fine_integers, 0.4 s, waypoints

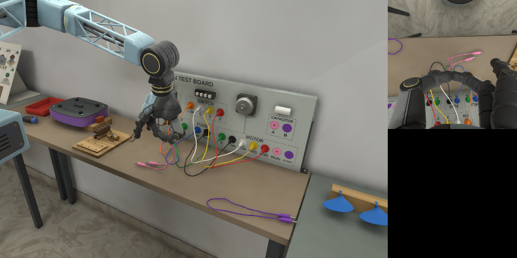R 549 -237 157, 15 5 -99, 24 97 8, 0, tips 0 -12 159, 30 95 176, 0 5 162, -30 94 177. Camera -171 -590 601, 84 29 -45, 34 -94 2
54897,-23742,15655,3665,29781,976,0,0,-1210,15876,3034,9471,17612,0,548,16216,-3034,9434,17674

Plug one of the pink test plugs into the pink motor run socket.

53918,-28637,10066,4082,29352,136,3,0,686,14480,3034,9372,17700,0,-2452,13720,-3034,9348,17666
